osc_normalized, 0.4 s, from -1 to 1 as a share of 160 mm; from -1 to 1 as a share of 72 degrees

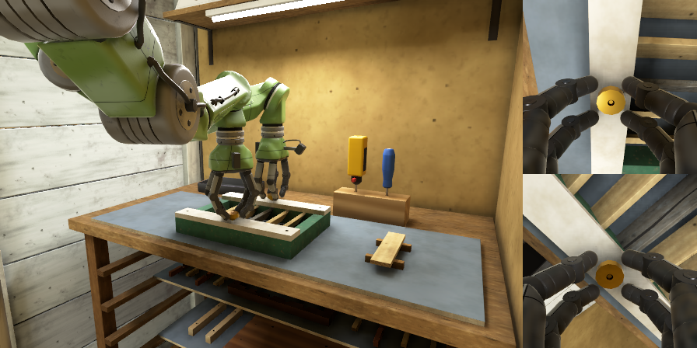R 377 -50 82, 0 0 -100, 85 -52 0, 21, tips 18 -18 147, 18 18 146, -18 19 147, -18 -18 147. L 560 -23 81, 0 0 -100, -99 -17 0, 21, tips 19 18 147, 18 -19 147, -18 -18 146, -18 19 147. Base. Camera -146 -565 310, 76 62 -20, 63 -77 -1

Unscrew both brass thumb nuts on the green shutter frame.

[0.002, 0.000, 0.010, 0.000, 0.001, -0.350, 0.67, 0.000, 0.000, 0.000, 0.000, 0.000, 0.000, 0.000, 0.000, 0.000, 0.000, 0.000, 0.000, -0.004, -0.001, 0.011, 0.000, 0.001, -0.350, 0.68, 0.000, 0.000, 0.000, 0.000, 0.000, 0.000, 0.000, 0.000, 0.000, 0.000, 0.000, 0.000, 0.000, 0.000, 0.000]
